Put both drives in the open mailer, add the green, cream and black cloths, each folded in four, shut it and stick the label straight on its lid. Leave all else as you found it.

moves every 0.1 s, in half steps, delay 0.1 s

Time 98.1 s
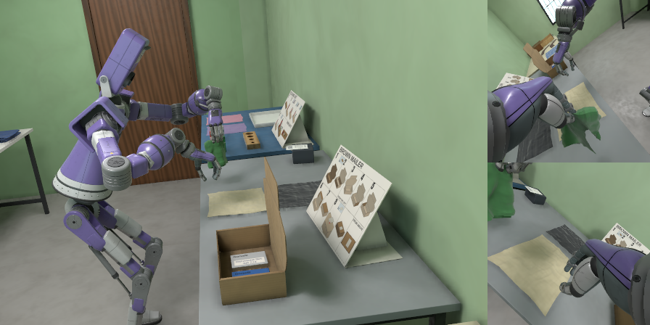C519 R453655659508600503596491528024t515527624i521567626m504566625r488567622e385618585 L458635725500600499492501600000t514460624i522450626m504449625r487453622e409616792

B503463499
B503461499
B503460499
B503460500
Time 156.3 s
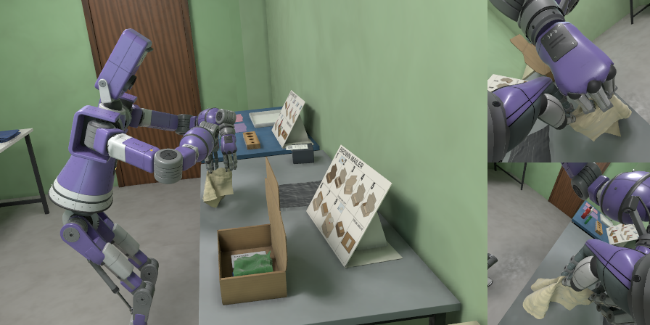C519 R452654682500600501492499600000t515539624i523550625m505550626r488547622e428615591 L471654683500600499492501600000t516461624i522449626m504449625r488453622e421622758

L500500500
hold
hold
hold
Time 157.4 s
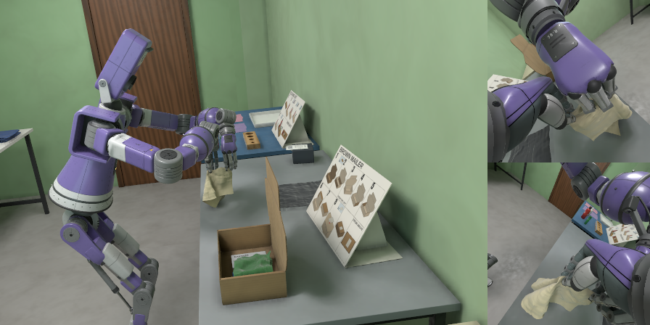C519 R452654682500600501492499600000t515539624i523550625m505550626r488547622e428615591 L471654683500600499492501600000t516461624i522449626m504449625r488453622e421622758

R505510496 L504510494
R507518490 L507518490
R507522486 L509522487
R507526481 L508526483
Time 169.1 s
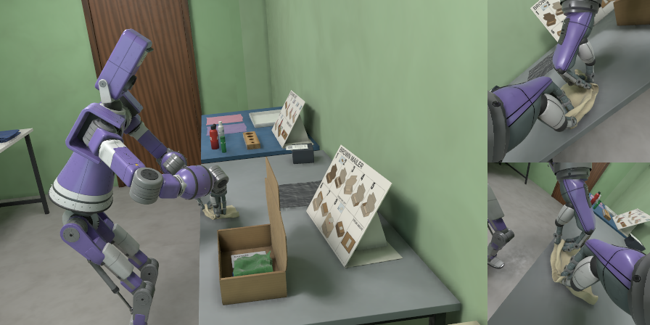C519 R458690649500600501492499600000t515539624i523550625m505550626r488547622e411626576 L445688666503600500400503500010t516466624i521439625m504442625r488445622e399658738

Lt499496500i500504500m500504500r500505500
Lt500495500i500505500m500504500r500505500
Lt500495500i500505500m500505500r500504500
Lt500494500i500506500m500505500
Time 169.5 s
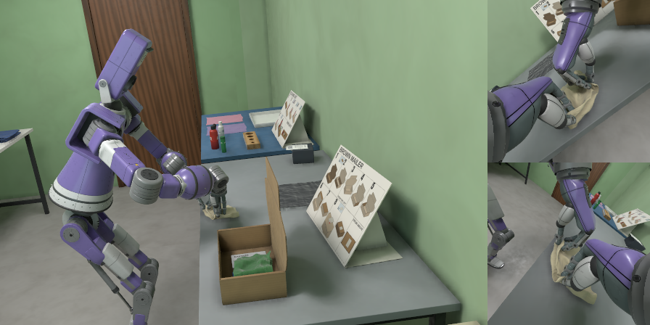C519 R458690649500600501492499600000t515539624i523550625m505550626r488547622e411626576 L445688666503600500400503500004t515463625i521442626m504446625r488451622e399658738

Lt500492499i500508499m500505500
Lt500496499i500505499m500506500
Lt501484495i499512496m500504498
Lt503472489i498519493m501507496
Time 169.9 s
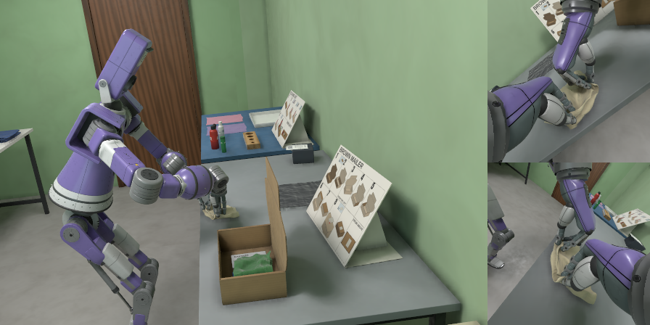C519 R458690649500600501492499600000t515539624i523550625m505550626r488547622e411626576 L445688666503600500400503500001t515463626i522443627m504451626r488453622e399658738

Lt504462482i497524490m501509494
R500498500
R500494500 L501494502i497521490
R502488499 L502486504
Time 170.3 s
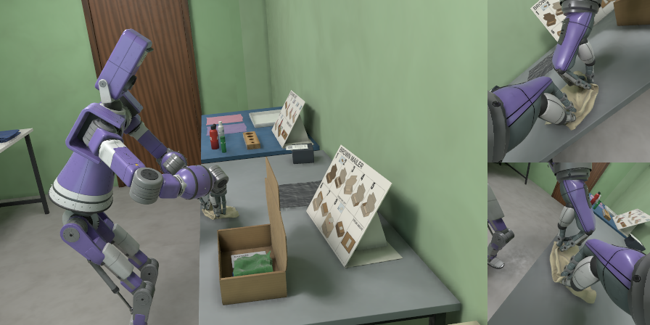C519 R457689649500600501492499600000t515539624i523550625m505550626r488547622e411625576 L445688666503600500400503500000t516458625i524446627m503452625r488453622e399658738

R504480498 L505474506
R504472500 L509466509
R505466502 L511462510t503467484
R505466502 L511460510
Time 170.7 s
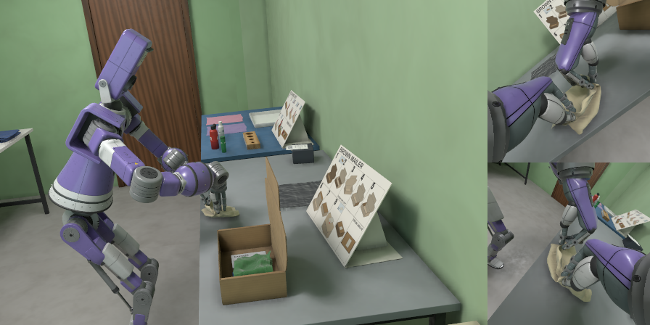C519 R458685649500600501492499600000t515539624i523550625m505550626r488547622e411624575 L446683668503600500400503500000t516458625i523445627m503452625r488453622e400657738

R507464501e507480497 L513458509500502500500
R511462500 L518458510501502497500
R511462500 L518462510501504497500i496523490
R512462501 L519462509e523480507
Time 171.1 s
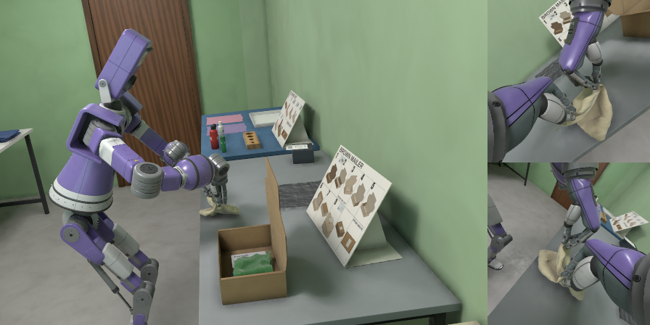C519 R460677649500600501492499600000t515539624i523550625m505550626r488547622e412621575 L449674670504600500400504501000t516457625i523444627m503452625r488453622e403655739

R514460502 L520462511500502500500
R516462502 L525460511499502498500
R518462501 L524462509499504498500
R520460500 L526462508501504497500
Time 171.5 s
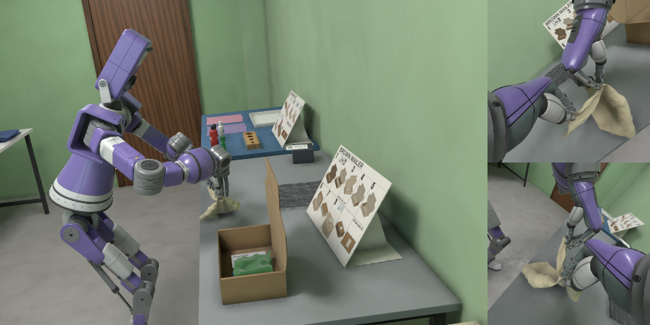C519 R463669650500600501492499600000t515539624i523550625m505550626r488547622e414618575 L454667672505600500400505504000t516457625i523444627m503452625r488453622e408651740

R521462502 L528462509501504497500
R521462502 L531464510
R522462501 L531466510499502498500
R525460502 L531466510499502498500
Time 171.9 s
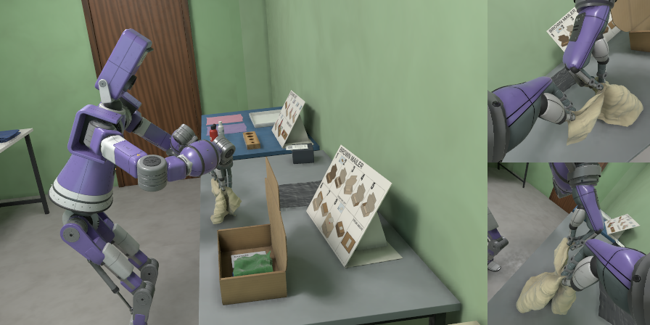C519 R468660650500600502492498600000t515539624i523550625m505550626r488547622e418615577 L460658673507600499400507506000t516457625i523444627m503452625r488453622e412646740

R525462502 L533466509501504497500
R525462502 L535466510
R524466500 L533472509500502500500
R522470501e517480512 L530476508500502500500
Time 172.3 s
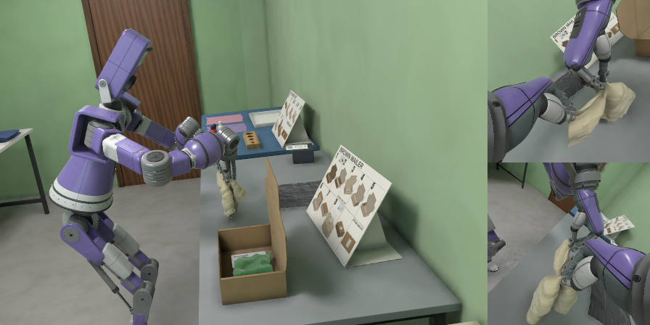C519 R472653651500600502492498600000t515540624i523551626m505550626r488547622e421613580 L466652675508600499401508508000t516457625i523444627m503452625r488453622e415643740

R518478501 L523484507
R513486499 L516488506501500497500
R505494498 L508496503
hold
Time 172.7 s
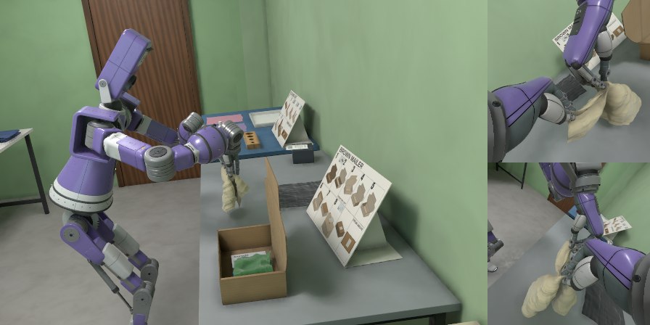C519 R475649651500600502492498600000t515540624i523551626m505550626r488547622e423610582 L470649675509600499401509509000t516457625i523444627m503452625r488453622e418640739

L501502502500500500500
hold
hold
hold
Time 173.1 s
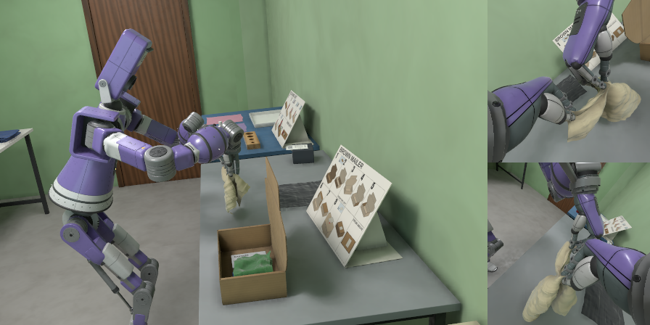C519 R475649651500600502492498600000t515540624i523551626m505550626r488547622e423610582 L471649675509600499401509509000t516457625i523444627m503452625r488453622e418640740

hold
hold
hold
hold
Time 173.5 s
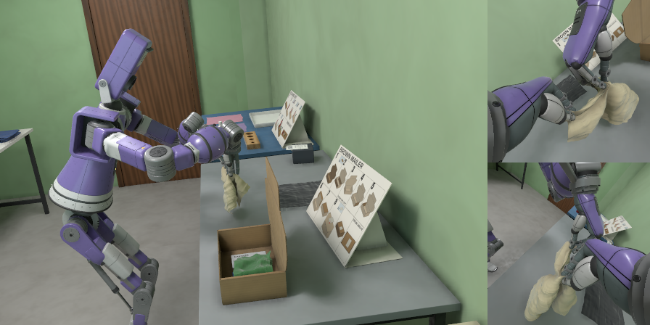C519 R475649651500600502492498600000t515540624i523551626m505550626r488547622e423610582 L471649675509600499401509509000t516457625i523444627m503452625r488453622e418640740

hold
hold
hold
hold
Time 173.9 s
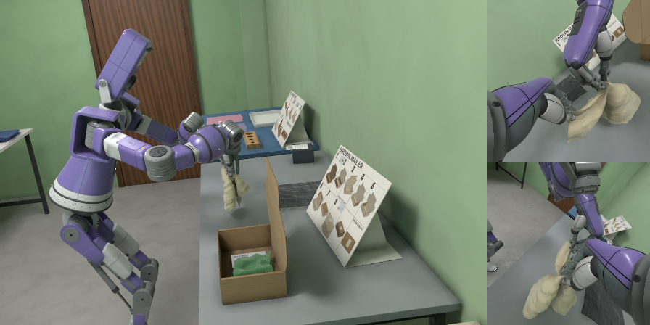C519 R475649651500600502492498600000t515540624i523551626m505550626r488547622e423610582 L471649675509600499401509509000t516457625i523444627m503452625r488453622e418640740

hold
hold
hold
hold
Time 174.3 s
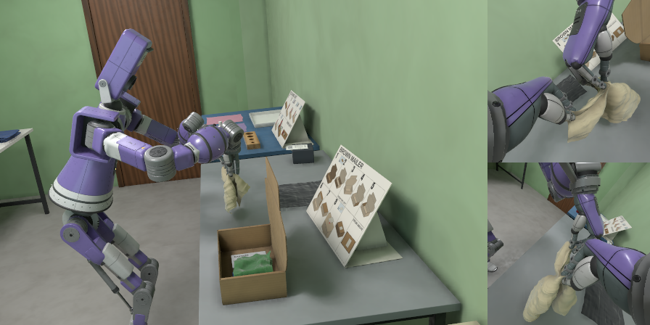C519 R475649651500600502492498600000t515540624i523551626m505550626r488547622e423610582 L471649675509600499401509509000t516457625i523444627m503452625r488453622e418640740

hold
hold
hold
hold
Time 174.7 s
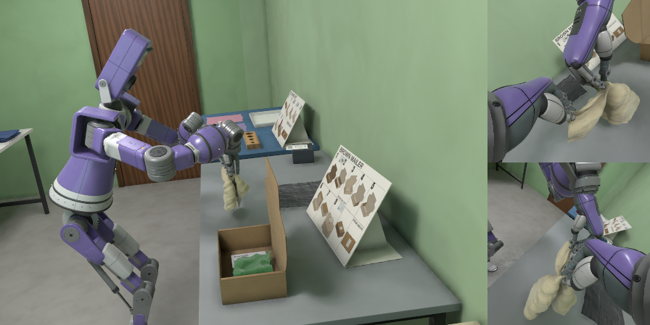C519 R475649651500600502492498600000t515540624i523551626m505550626r488547622e423610582 L471649675509600499401509509000t516457625i523444627m503452625r488453622e418640740

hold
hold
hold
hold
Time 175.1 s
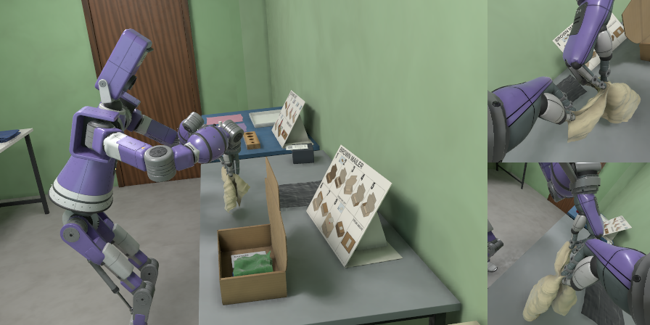C519 R475649651500600502492498600000t515540624i523551626m505550626r488547622e423610582 L471649675509600499401509509000t516457625i523444627m503452625r488453622e418640740

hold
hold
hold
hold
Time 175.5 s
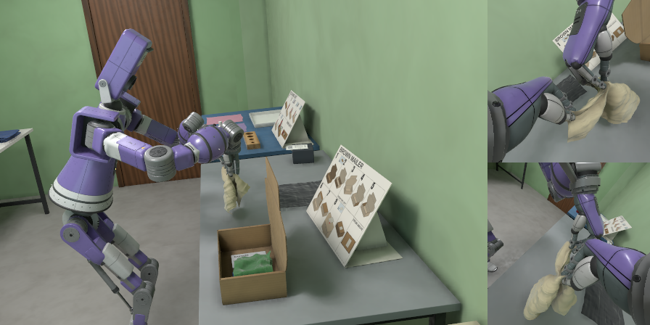C519 R475649651500600502492498600000t515540624i523551626m505550626r488547622e423610582 L471649675509600499401509509000t516457625i523444627m503452625r488453622e418640740

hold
R501506502 L501506506
R500512509 L499510512
R498520516 L498518521
R498524521 L499524527e487506530
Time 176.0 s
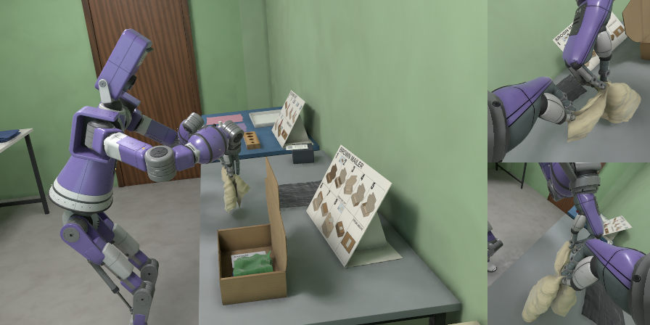C519 R475650653500600502492498600000t515540624i523551626m505550626r488547622e424611583 L470650677509600499401509509000t516457625i523444627m503452625r488453622e416641741

R496528526 L497530532
R496530530 L496532535
R496532530 L497532537
R497534532 L497534537
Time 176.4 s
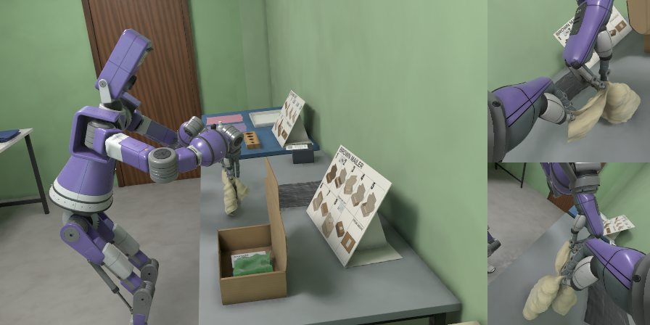C519 R475655658500600501492499600000t515540624i523551626m505550626r488547622e425613585 L470655682509600499401509509000t516457625i523444627m503452625r488453622e414642747

R494536531 L494534536
R492536532 L492534536
R490534531 L491532535
R489534529 L489534534
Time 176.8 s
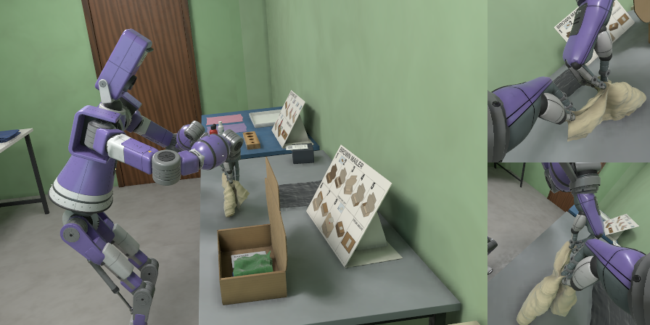C519 R474661665500600501492499600000t515540624i523551626m505550626r488547622e426616589 L469661689509600499401509509000t516457625i523444627m503452625r488453622e408645753

R487534530 L487534534
R486534528 L485534535
R483534530 L485534535
R483536530e501512513 L483534534
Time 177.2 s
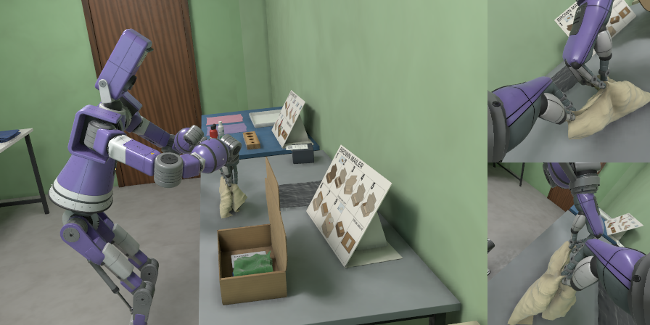C519 R471668671500600501492499600000t515540624i523551626m505550626r488547622e427620592 L466668696509600499401509509000t516457625i523444627m503452625r488453622e402647759

R483534530 L483534534
R480534529 L480534533
R479532527 L480534533
R480532529 L480532533
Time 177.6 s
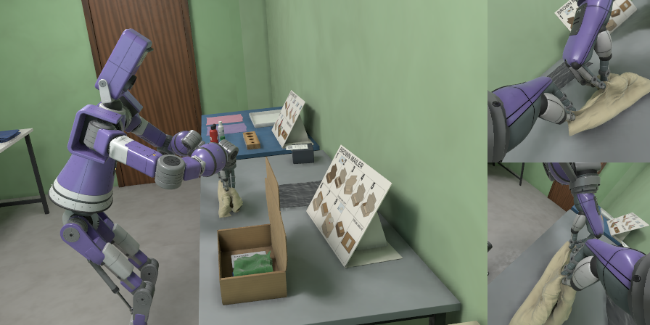C519 R467674678500600501492499600000t515540624i523551626m505550626r488547622e427622595 L463674702509600499401509509000t516457625i523444627m503452625r488453622e395648765

R478532530 L480532533
R478534530 L480532533e467492535
R477532528 L480532533
R478530530 L478532534
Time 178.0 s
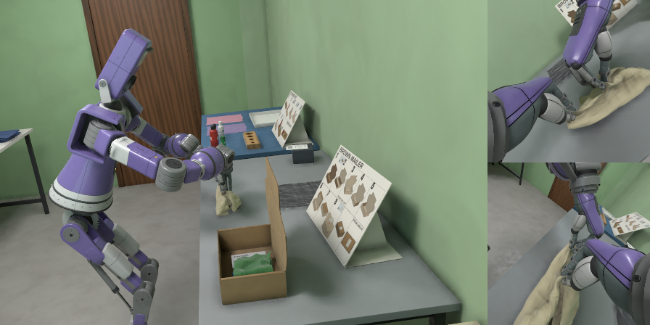C519 R463680684500600501492499600000t515540624i523551626m505550626r488547622e427626598 L459680708509600499401509509000t516457625i523444627m503452625r488453622e388648771

R478530530 L476530535
R478528530 L478528534501500497500
R479526527 L477526532500500496500
R479522522 L479522527499500494500
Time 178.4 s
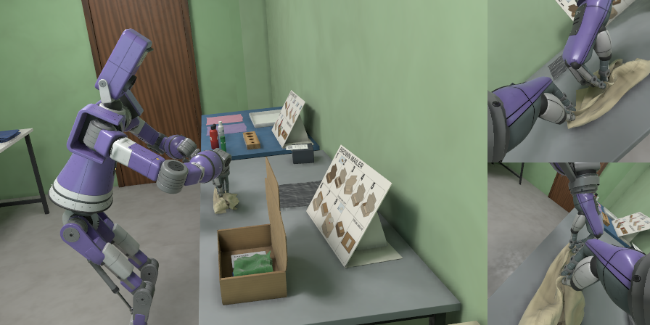C519 R459686690500600501492499600000t515540624i523551626m505550626r488547622e427629602 L455686714510599499401510509000t516457625i523444627m503452625r488453622e381646777

R483518516 L483516521499500494500
R487512510 L488512517
R494508505 L492508510501500497500
R496504502 L496504506
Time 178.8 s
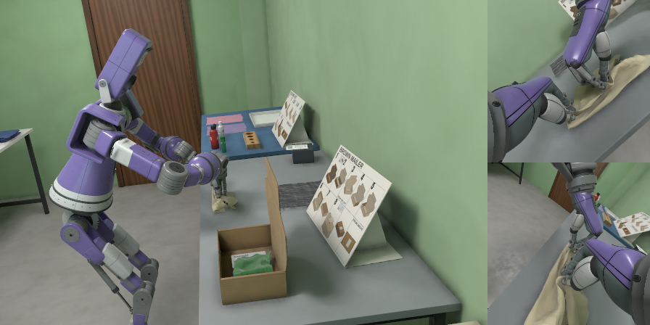C519 R456689694500600501492499600000t515540624i523551626m505550626r488547622e427632605 L452688718514599498401514509000t516457625i523444627m503452625r488453622e374645781

hold
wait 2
Rt503526488i497485493m499492496r500502500
Rt501510495i498498498m499503498r499511501
R498500496t500491500i499514501m499514500r499520500
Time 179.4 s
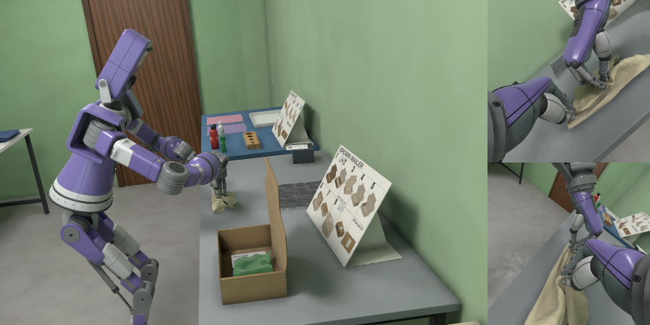C519 R456689694500600502492498600000t516540624i524552626m504550626r487549622e427632605 L451688718514599498401514509000t516457625i523444627m503452625r488453622e374645782

Rt499484501i497517500m500518500r500516500
Rt499481501i498515499m500517500r501509499
Rt499488501m500509500r501507500
Rt500496500r500505500
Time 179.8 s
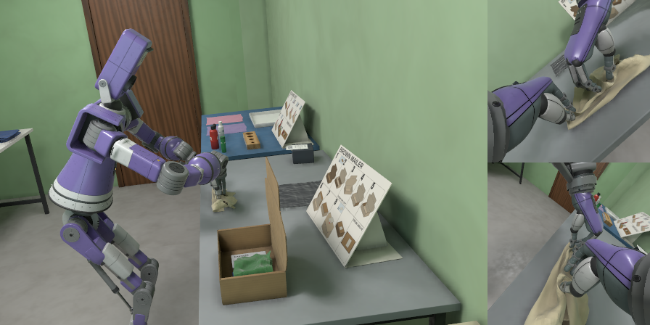C519 R456689693500600501492499600030t515524624i521569625m504569625r488566621e427631604 L451689718514599499401514509000t516457625i523444627m503452625r488453622e374645782

Ri500501500
Rt500501500
hold
R500498500i500499500
hold
R501498497
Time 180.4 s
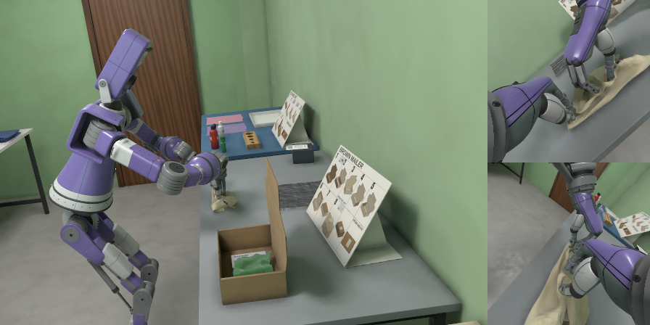C519 R456689693500600501492499600031t515524625i521570625m504570625r487570622e427631604 L451689718514599499401514509000t516457625i523444627m503452625r488453622e374645782

R501498497
hold
hold
hold
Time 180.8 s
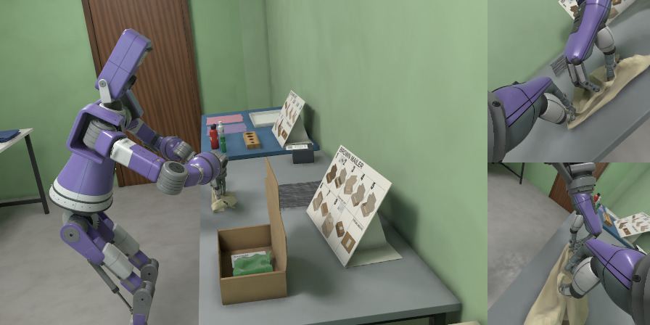C519 R456688693500600501492499600031t515524625i521569625m504570625r487570622e427631604 L451689718514599499401514509000t516457625i523444627m503452625r488453622e374645782

R499486498
R498472496e507480490
R499456494
R498452490500502500500
R496460486502512499500
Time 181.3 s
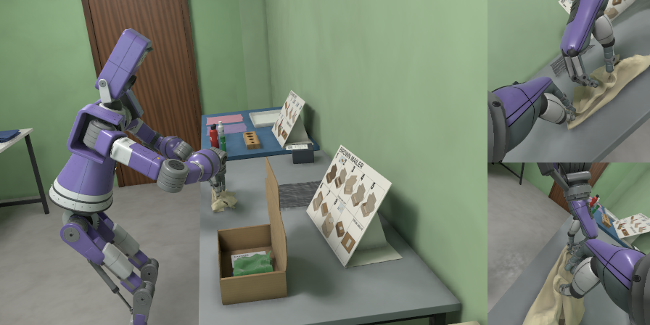C519 R456682692500600501492499600031t515524625i521569625m504570625r487570622e428627601 L451689718514599499401514509000t516457625i523444627m503452625r488453622e374645782

R496470482502524499500
R496478477503530501500
R497482475503532501500
R497486473504532498500
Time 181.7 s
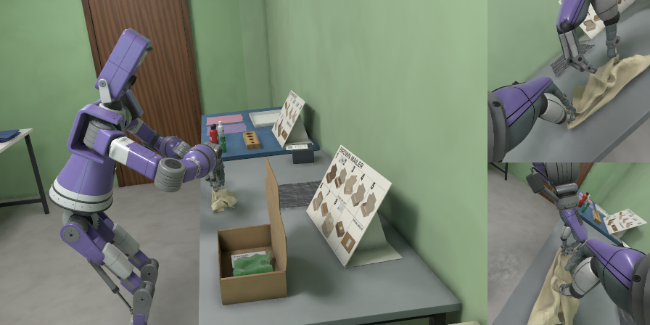C519 R455676689501600502506498600031t515524625i521569625m504570625r487570622e426626596 L451689718514599499401514509000t516457625i523444627m503452625r488453622e374645782

R497488473504532498500
R496490471504532500500
R498492470503532501500
R498496470502532499500
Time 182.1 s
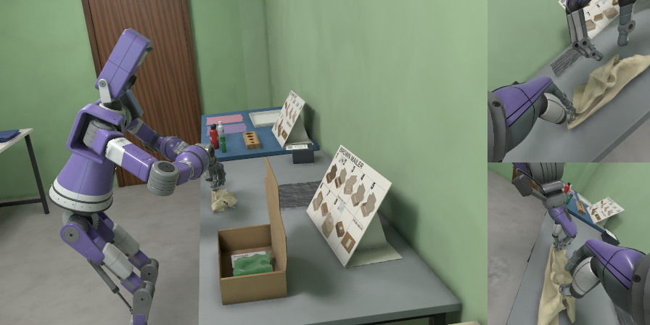C519 R455673683502600505528495596031t515524625i521569625m504570625r487570622e422625588 L451689718514599499401514509000t516457625i523444627m503452625r488453622e374645782

R497496475502532499500
R497498475502532499500
R496500477500532500500
R497500479500532500500e487504486
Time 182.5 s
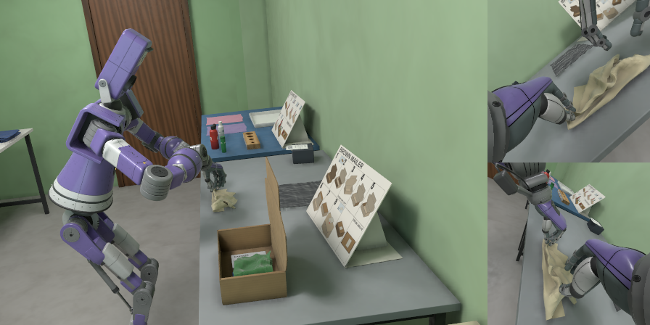C519 R454672677504600506552493585031t515524625i521569625m504570625r487570622e416627582 L451689718514599499401514509000t516457625i523444627m503452625r488453622e374645782

R497500479499534503500
R499502478499532503500
R497502479498532501500
R497502479498532501500
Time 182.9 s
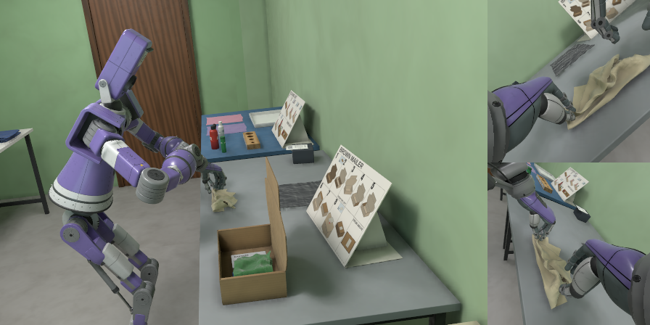C519 R454672673504600505568494573031t515524625i521569625m504570625r487570622e414628581 L451689718514599499401514509000t516457625i523444627m503452625r488453622e374645782

R497500479498532501500
R498500481498532501500
R498502481498532501500
R499504483500532500500
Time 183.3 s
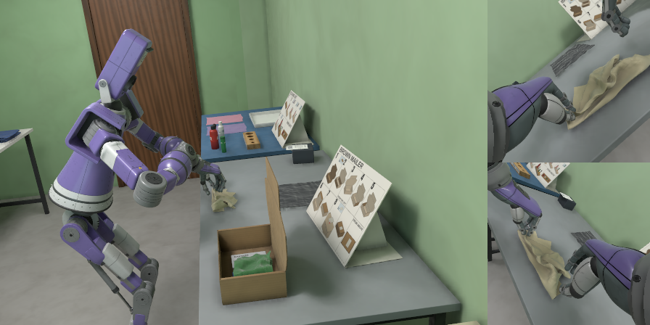C519 R453673669504600503583495555031t515524625i521569625m504570625r487570622e412631580 L451689718514599499401514509000t516457625i523444627m503452625r488453622e374645782

R499504483499532503500
R498504486499528503500
R499504487498524501500
R498504490500518500500
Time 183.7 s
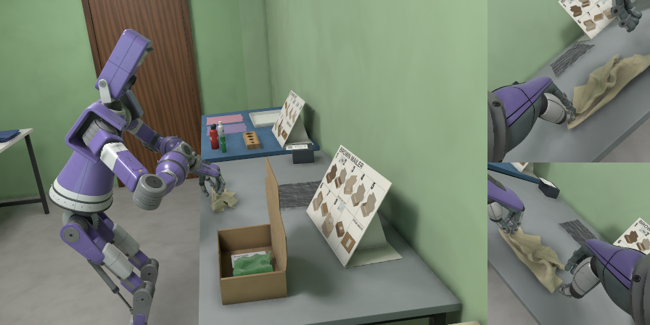C519 R453673665503600502594496533031t515524625i521569625m504570625r487570622e411635582 L451689718514599499401514509000t516457625i523444627m503452625r488453622e374645782

R499500494500514500500
R500500496
hold
hold
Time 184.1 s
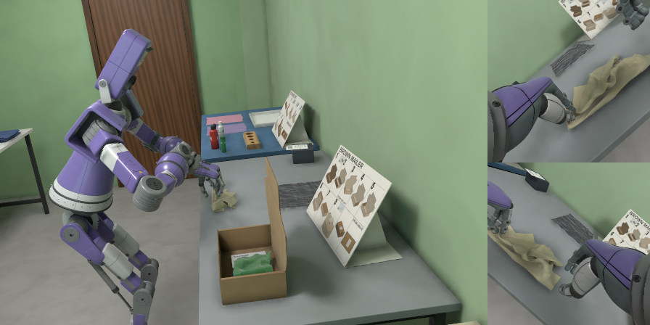C519 R453674664503600501597496525031t515524625i521569625m504570625r487570622e411635583 L451689718514599499401514509000t516457625i523444627m503452625r488453622e374645782

hold
Lt503472486i497521491m502506496r500498500
L498498501t501488494i498509496m501497499r499493500
Lt500507499i499494499m501489500r500486500
L497498499t500514500i500491499m500489500
L497498499t500516500i500490498m501486500r501493499
